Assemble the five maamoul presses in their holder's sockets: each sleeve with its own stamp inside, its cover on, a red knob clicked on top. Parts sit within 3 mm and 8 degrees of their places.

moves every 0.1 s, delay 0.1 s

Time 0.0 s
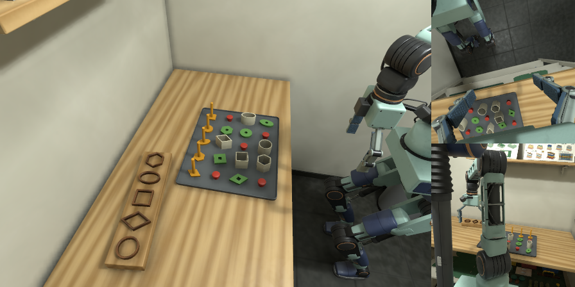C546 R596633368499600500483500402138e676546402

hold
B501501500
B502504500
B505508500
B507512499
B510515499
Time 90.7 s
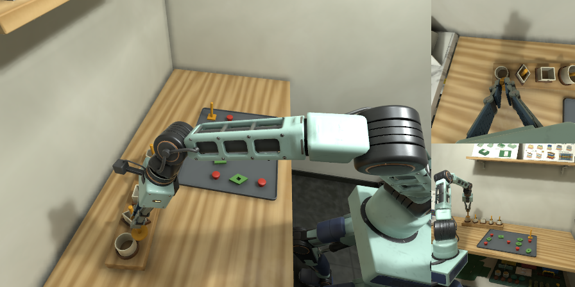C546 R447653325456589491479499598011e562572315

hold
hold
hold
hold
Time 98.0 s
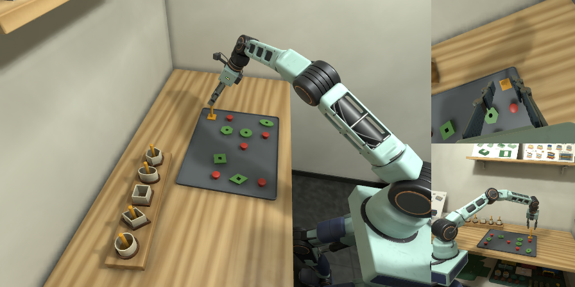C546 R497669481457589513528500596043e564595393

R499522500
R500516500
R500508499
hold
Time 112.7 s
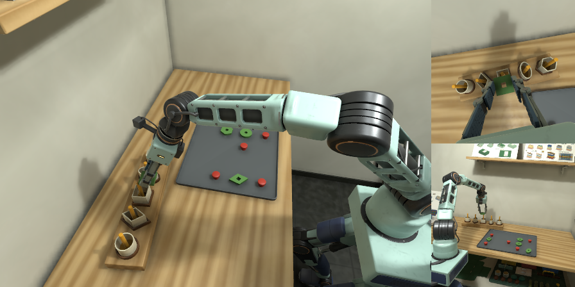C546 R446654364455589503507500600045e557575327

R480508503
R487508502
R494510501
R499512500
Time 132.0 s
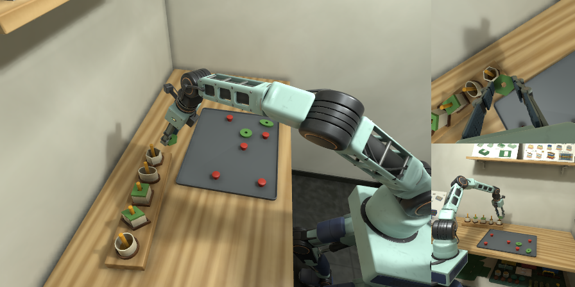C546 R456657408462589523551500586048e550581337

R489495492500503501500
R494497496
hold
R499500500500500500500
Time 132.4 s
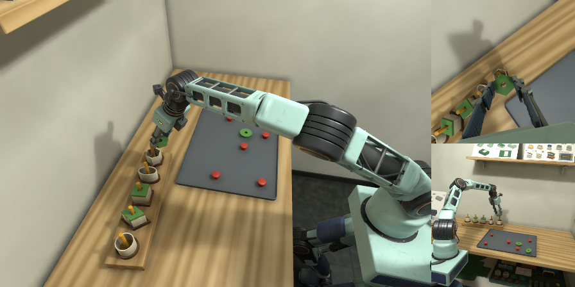C546 R451655403463589525556500583048e548585334

R500500500
hold
hold
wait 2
R491501504
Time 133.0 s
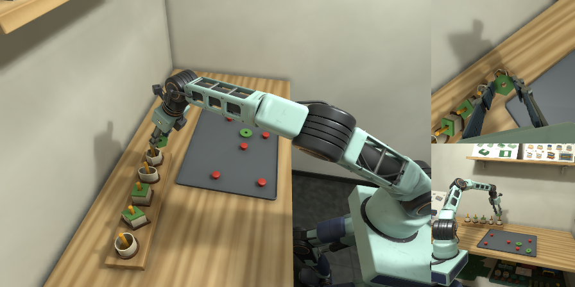C546 R451655403463589525556500583048e548585334

R482503507
R479507508
R481508507
R487508504
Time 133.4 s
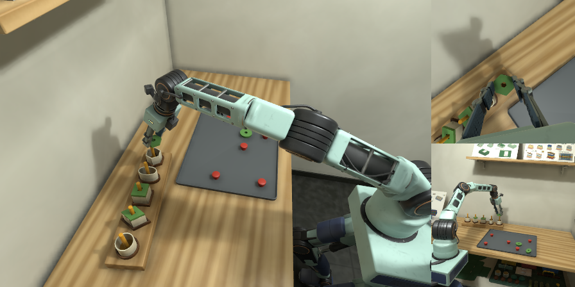C546 R443657405463589525556500583048e544592339

R494510502
R499513500
R500517500
R500520500
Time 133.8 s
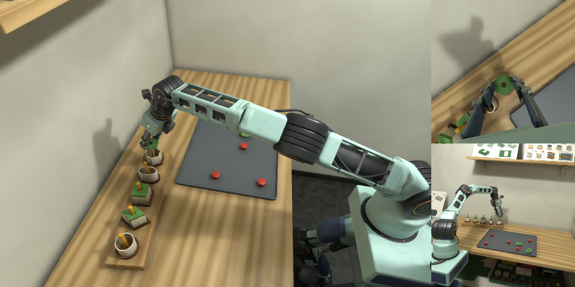C546 R441662406463589525556500583048e542596342

R501523500
R500520500
R500514500
R500507499
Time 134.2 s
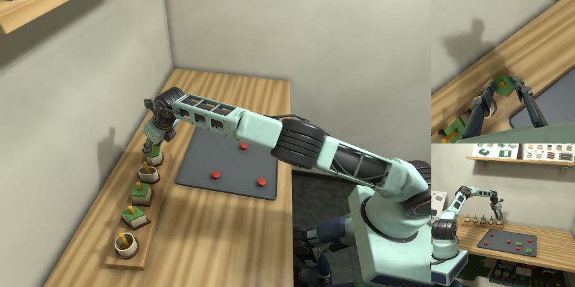C546 R441671406463589525556500583048e541599341

R500505499
R500504500
hold
hold
R500504500500500499516
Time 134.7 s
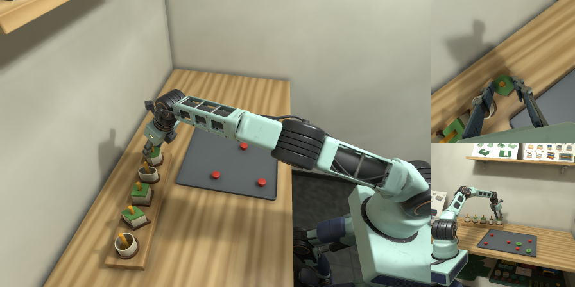C546 R441671406462589525556500583048e540599340

hold
hold
hold
hold
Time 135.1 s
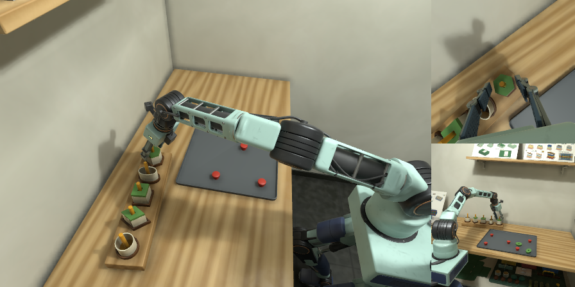C546 R441673406463589525556500583064e540599340

hold
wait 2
R507495496
R517491493500500500510
R533487496500499500500e519463484
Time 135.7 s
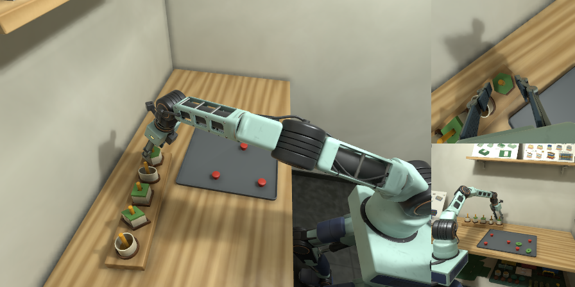C546 R443671405463589525556500583064e541598339

R547490502500497500500
R553495510500494500500
R553500516500491499500
R551504523499490499500
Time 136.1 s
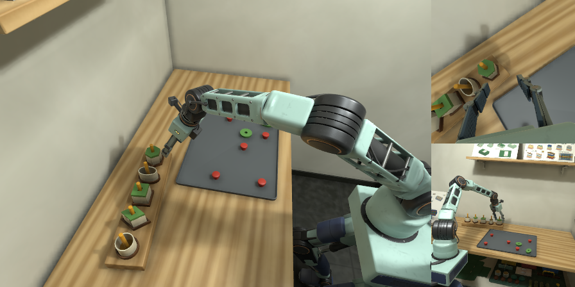C546 R463668408460589523550500586074e551581335

R550506525499490499500
R549507527499489499500
R546507526500488499500
R547508528500488499500
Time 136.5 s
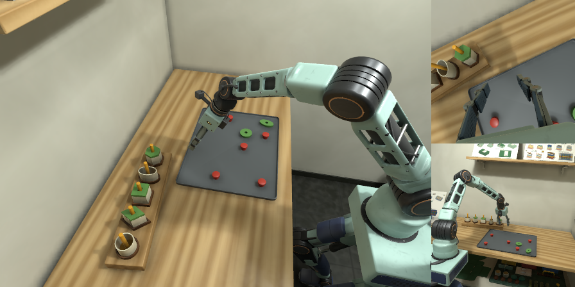C546 R483670420457589516536500593074e562569346

R547507528499488500500
R548508528499488500500
R546507527500489500500
R547508528500489500500
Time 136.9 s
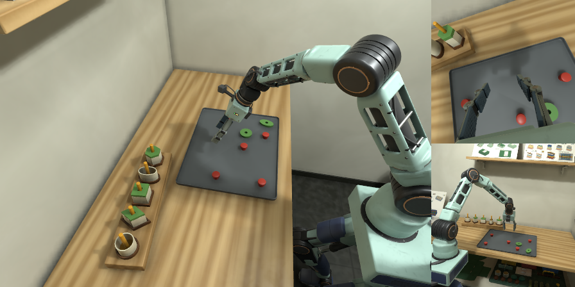C546 R503674433455589509519500598074e571565360

R547507528499489500500
R545507527499491500500
R542507526500492499500
R535506521500494499500
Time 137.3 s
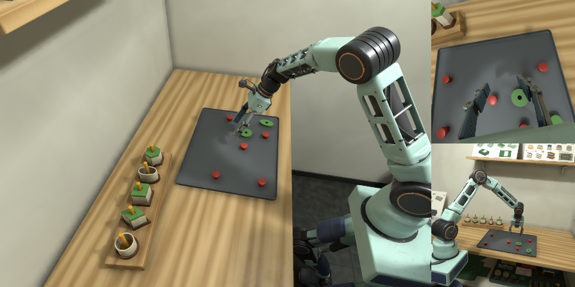C546 R523677446454589502504500600074e577566373

R524504514500497500500
R515503509500498500500
R507501505
hold
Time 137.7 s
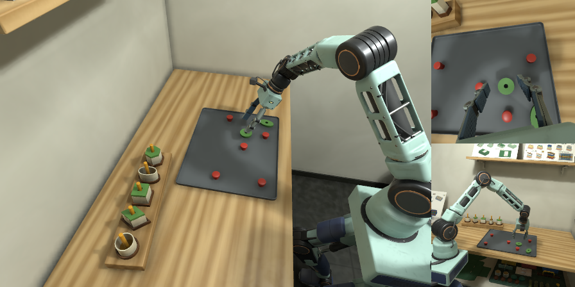C546 R533678452455589499499500600074e580568381

R501500500
hold
R500500500
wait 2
R500509500500500500492
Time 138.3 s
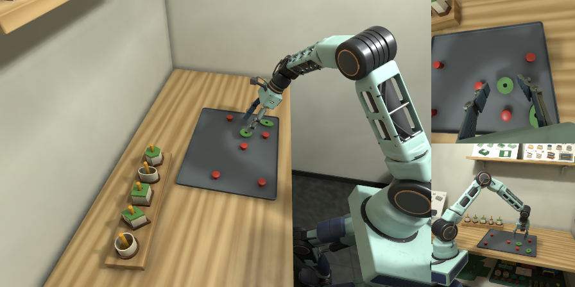C546 R533679452455589499499500600074e580568381

R500518500
R500524500
R501522500
R501515500
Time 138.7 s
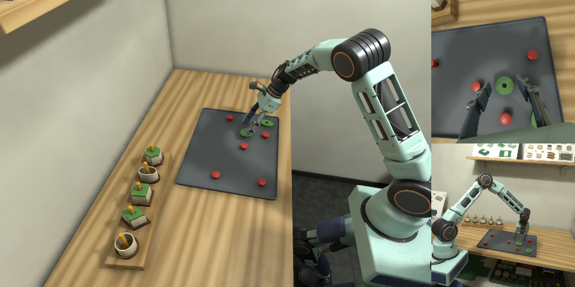C546 R533685452455589499498500600066e579571383

R500508500
hold
hold
R500500500500500500460
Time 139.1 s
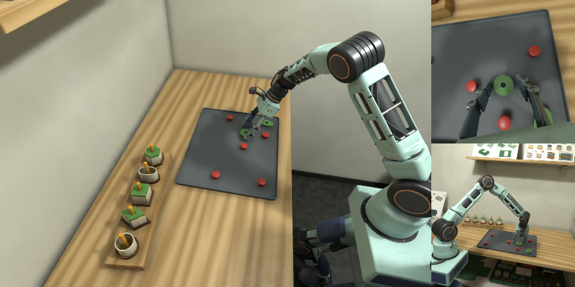C546 R533689452455589499499500600066e578573385

R500500500500500500460
R500500500500500500460
R500500500500500500460
R500500500500500500490
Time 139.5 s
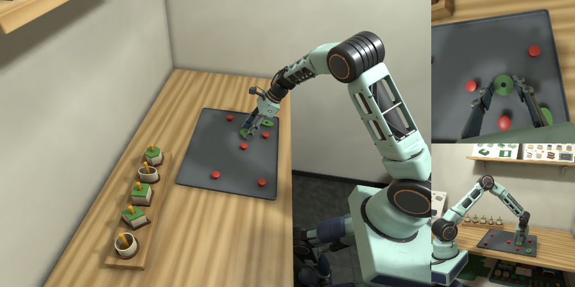C546 R533689452455589499499500600052e578573385

R500500500500500500490
R500500500500500500490
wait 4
R496494494
R491486487
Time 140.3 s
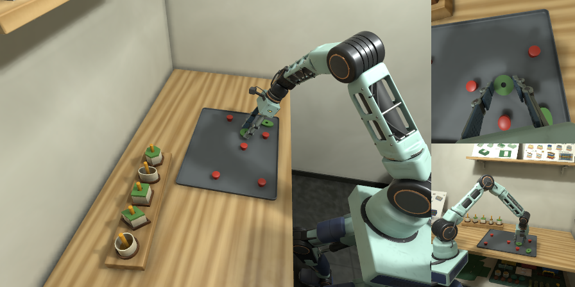C546 R533689452455589499499500600051e578573385

R484477478
R478473470
R473473465
R471476461500499499500
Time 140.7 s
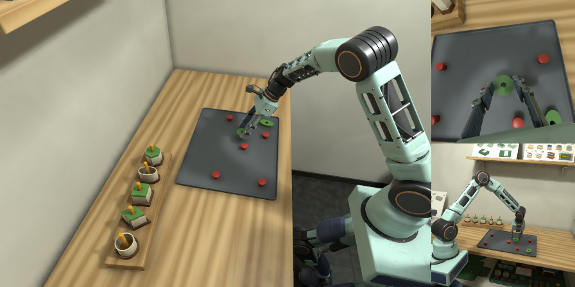C546 R527681443455589500499500600051e579566376

R471480460
R470483459500498500500
R470486459500497500500
R469489459499497500500
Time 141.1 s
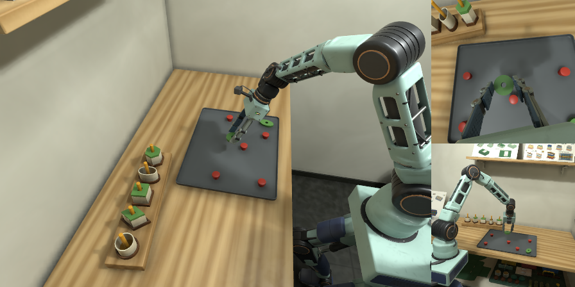C546 R515671425455589500497499600051e580559362

R468491459
R469492458499498501500
R469493458500497501500
R468493457500497500500
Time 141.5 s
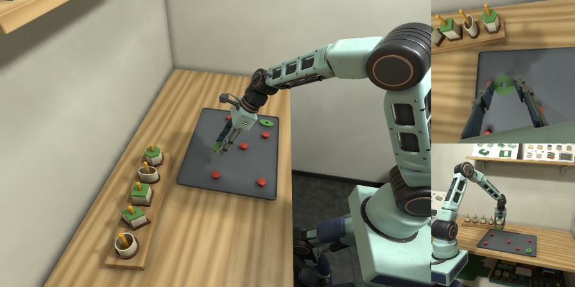C546 R502667407455589497494500600051e581556353

R468493458500497500500
R468493457500497500500
R469493458500497501500
R469494458500497501500
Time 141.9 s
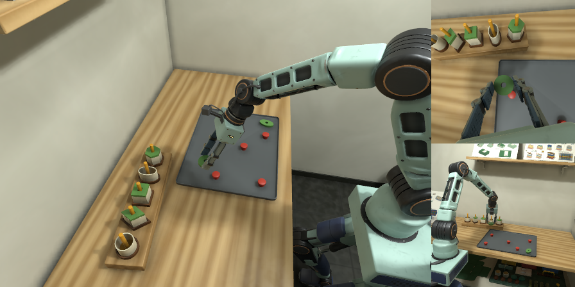C546 R489664387455589495490500599051e579556344

R469493458
R468493457500498500500
R468493458500497500500
R468494458500497500500
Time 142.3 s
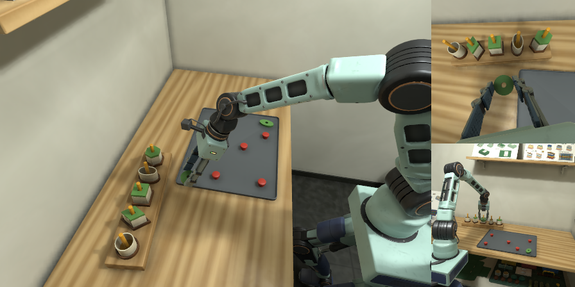C546 R476661368455589494486500599051e576558336

R469494458500497501500
R469493458
R468493457499498501500
R468493458500498500500
